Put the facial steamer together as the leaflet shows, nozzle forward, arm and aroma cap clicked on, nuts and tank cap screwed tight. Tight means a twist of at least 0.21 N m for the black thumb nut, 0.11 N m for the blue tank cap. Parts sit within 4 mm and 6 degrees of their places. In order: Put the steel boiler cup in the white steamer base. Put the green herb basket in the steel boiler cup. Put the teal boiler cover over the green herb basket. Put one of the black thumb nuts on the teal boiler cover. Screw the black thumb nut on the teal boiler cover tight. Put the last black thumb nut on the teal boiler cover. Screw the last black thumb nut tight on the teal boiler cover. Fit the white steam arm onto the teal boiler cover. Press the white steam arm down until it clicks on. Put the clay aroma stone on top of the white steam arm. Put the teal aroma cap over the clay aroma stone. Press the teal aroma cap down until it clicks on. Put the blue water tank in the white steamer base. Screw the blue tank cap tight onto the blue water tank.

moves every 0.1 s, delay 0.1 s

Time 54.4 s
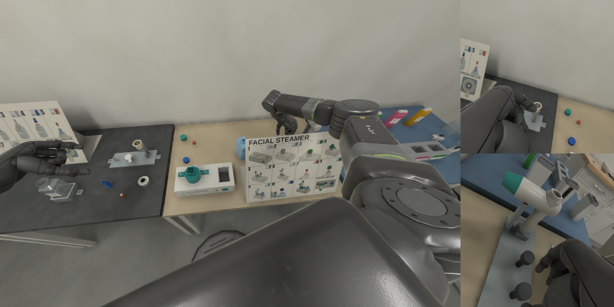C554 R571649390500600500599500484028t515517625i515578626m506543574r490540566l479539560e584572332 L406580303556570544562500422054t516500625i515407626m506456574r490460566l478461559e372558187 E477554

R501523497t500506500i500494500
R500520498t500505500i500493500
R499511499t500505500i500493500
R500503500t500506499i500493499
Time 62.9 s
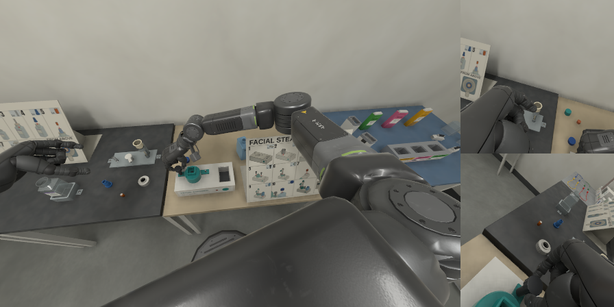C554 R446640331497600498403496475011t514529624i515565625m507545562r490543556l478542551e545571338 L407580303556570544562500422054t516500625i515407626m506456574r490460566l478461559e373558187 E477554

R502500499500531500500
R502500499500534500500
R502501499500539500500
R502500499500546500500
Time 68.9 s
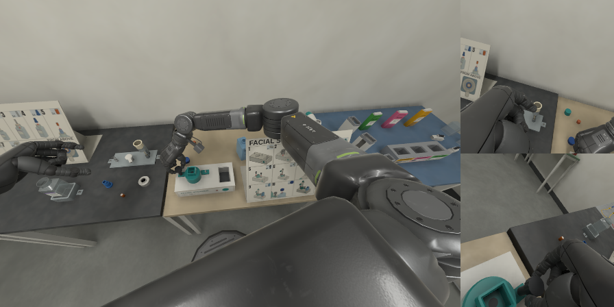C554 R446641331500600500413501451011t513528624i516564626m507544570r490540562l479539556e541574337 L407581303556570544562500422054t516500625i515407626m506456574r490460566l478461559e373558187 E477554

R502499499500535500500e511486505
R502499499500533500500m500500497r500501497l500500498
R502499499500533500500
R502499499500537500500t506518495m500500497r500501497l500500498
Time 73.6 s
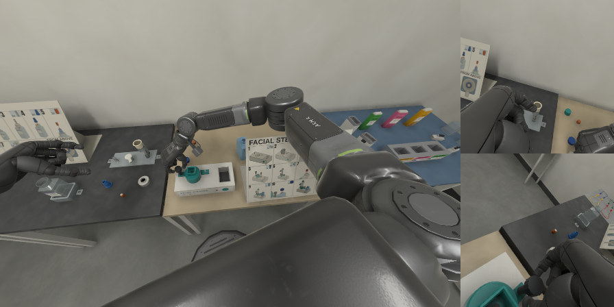C554 R446640331501600500422501437018t515524624i515570625m506543573r490541565l479539558e534572336 L407580303556570544562500422054t516500625i515407626m506456574r490460566l478461559e373557187 E477554

R500499499500446500500l500500501
R501499499500448500500l500500501e441497477
R502499499500464500500
R502498500
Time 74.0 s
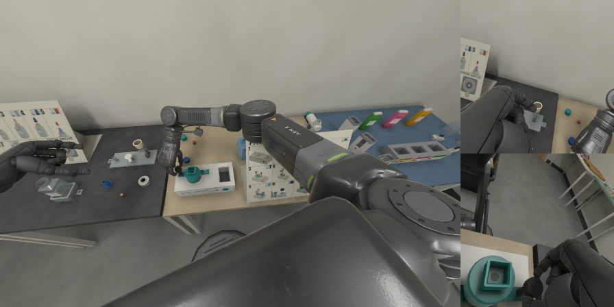C554 R446641330500600499484499401018t515524624i515570625m507544574r490541566l478539559e514573329 L407581303556570544562500422054t516500625i515407626m506456574r490460566l478461559e373557187 E477554

hold
hold
hold
hold
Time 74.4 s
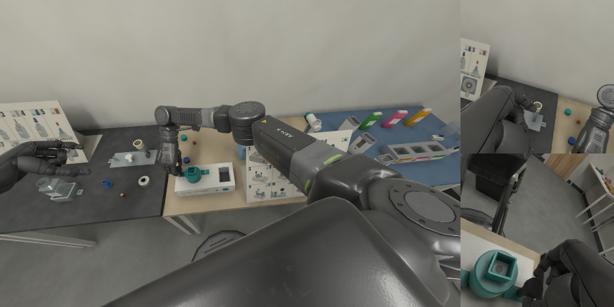C554 R446641330500600500490500401018t515523624i515570625m507544574r490541566l478539559e514573328 L407581303556570544562500422054t516500625i515407626m506456574r490460566l478461559e373558187 E477554

hold
R501500500
R501501500
R501500500500499500500
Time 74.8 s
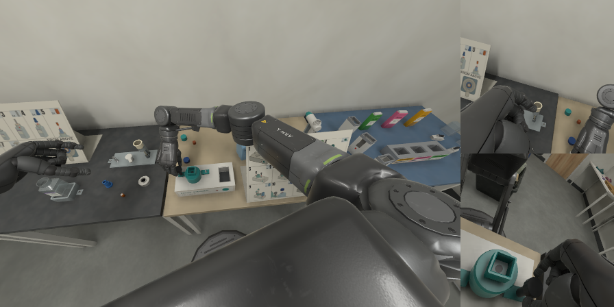C554 R446641331500600500489500401018t515523624i515570625m507544574r490541566l478539559e514573328 L407581303556570544562500422054t516500625i515407626m506456574r490460566l478461559e373558187 E477554

R501499499
hold
hold
R502499500500502500500t500505500i500496500
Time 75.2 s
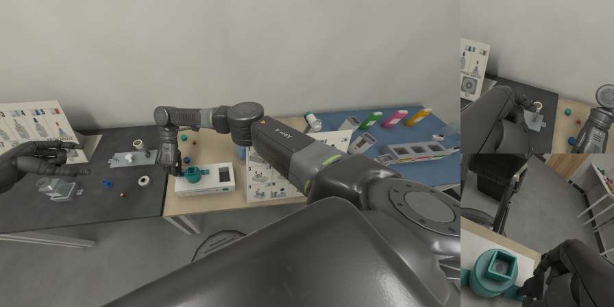C554 R446641330500600500490500400018t515523624i515570625m507544574r490541566l478539559e513573328 L407581303556570544562500422054t516500625i515407626m506456574r490460566l478461559e373558187 E477554

R502499500500504500500
R502499500500509500500t500505500i500496500
R501499499500518500500t500499500i500496500
R501499499500531500500i500496500e536501515
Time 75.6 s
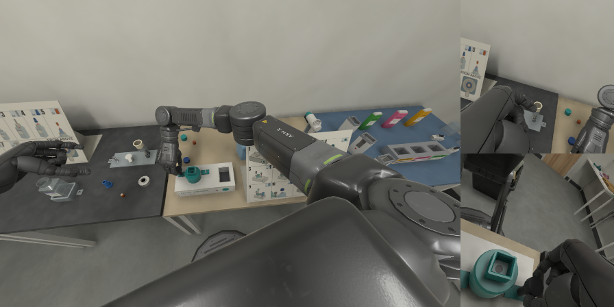C554 R446641331500600500484500401014t515526625i515567625m507544574r490541566l478539559e515573329 L407581303556570544562500422054t516500625i515407626m506456574r490460566l478461559e373558187 E477554

R502499500501543501500t501507499i500495499m500500499
R502499500501550501500t502516496i501490497m500500497r500500497l501501498e552496517
R502499500500551501500t502521494i502483494
R501498500500548501500m500500497r500500497l501501497e531477512
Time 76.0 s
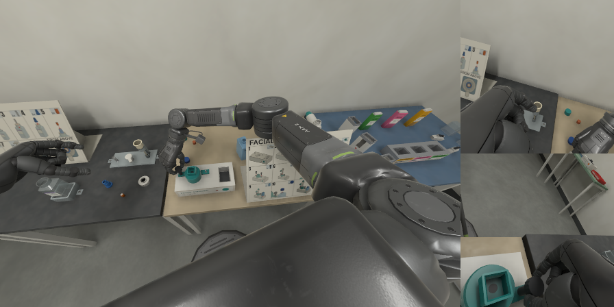C554 R446641331501600501435501424012t514528624i515566626m507544573r490541565l478539559e532573336 L407580303556570544562500422054t516500625i515407626m506456574r490460566l478461559e373558187 E477554

R501498500500541501500i503481494m500500497r500500497
R501498500500534501500m500500497l500500498e506468507
R501498500500530501500t504518495m500500497r500500497l500500498
R502499500500528500500e501487502
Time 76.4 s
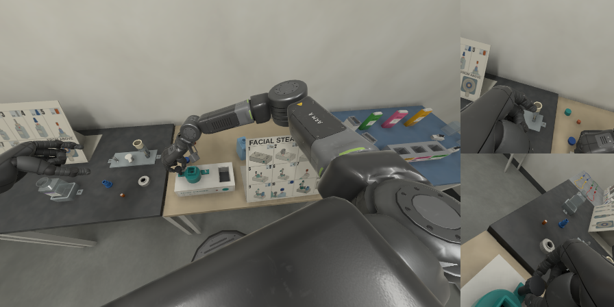C554 R446641331500600500403500477011t514529624i515565625m507544569r490541561l479540555e540560340 L407581303556570544562500422054t516500625i515407626m506456574r490460566l478461559e373557187 E477554

R502499499500530500500m500500497r500501497l500501498e509510500
R502499499500533500500
R502499500500539500500m500500497r500501498l500501498
R501499500500546500500
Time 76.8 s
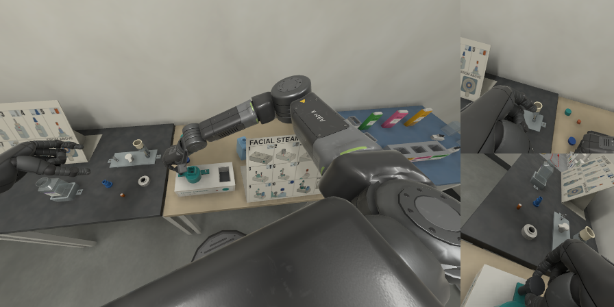C554 R446641330500600500402500521010t514530624i515566626m507544565r490541558l478541553e543567339 L407580303556570544562500422054t516500625i515407626m506456574r490460566l478461559e373557187 E477554

R501499500500552500500m500501498r500501498l500501498
R501498500500555500500e472527487
R502498500501555500500
R502499500501555499500e459519482
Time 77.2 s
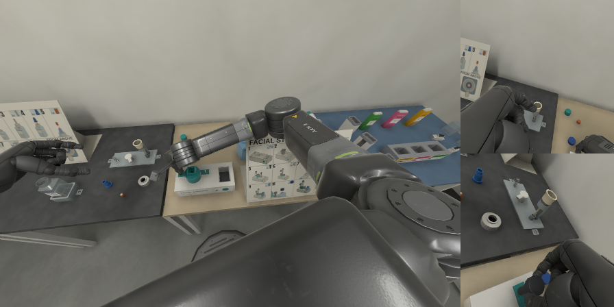C554 R446641331500600499432500574011t515530624i515566626m507545563r490542556l478542551e538576336 L407580303556570544562500422054t516500625i515407626m506456574r490460566l478461559e373557187 E477554

R502499500500555499500e455515480
R502498500500554499500e455511479
R502498500500555499500
R502499499500554500500e458508474
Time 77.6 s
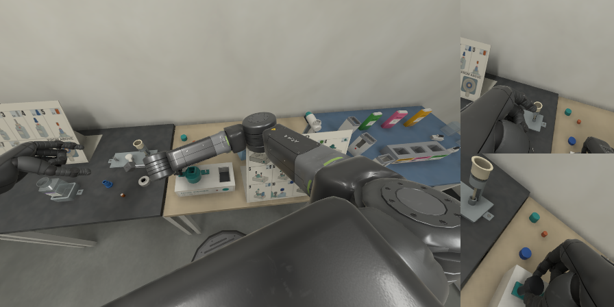C554 R446641331500600500502500600011t516529624i515565625m507545563r490542556l478542551e522583328 L407581303556570544562500422054t516500625i515407626m506456574r490460566l478461559e373558187 E477554

R502498499501541500500e468498482
R502498499501520499500
hold
Rt501518494r499501500
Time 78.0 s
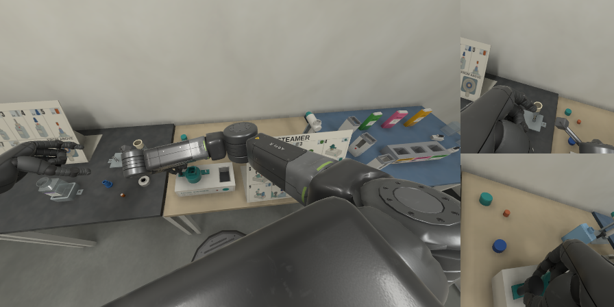C554 R446641331500600500555500583011t516529624i515565625m507545563r490542556l478542551e510584321 L407581303556570544562500422054t516500625i515407626m506456574r490460566l478461559e374558187 E477554

hold
Rt500513497i502486496
R502498499500497500500t500504499i500496499r501500500
R503498499500493501500t500499500i500501500r501499500
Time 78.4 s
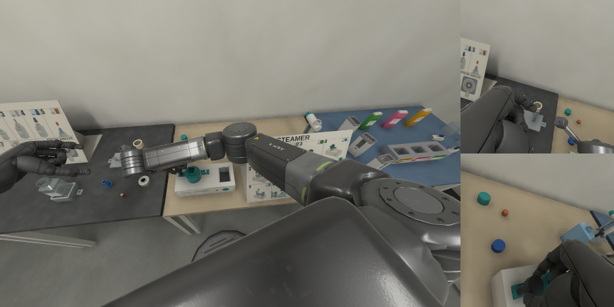C554 R446641331500600500555499583012t516529625i515566626m507545563r490543556l478542551e510584321 L407581303556570544562500422054t516500625i515407626m506456574r490460566l478461559e373558187 E477554

R502498499500484501500t500499500i500501500
R502498499500473500500t499498500i500502500
R501499500500459500500t499498500i500502500e526488520
R501499500500450500500t499497500i500503500
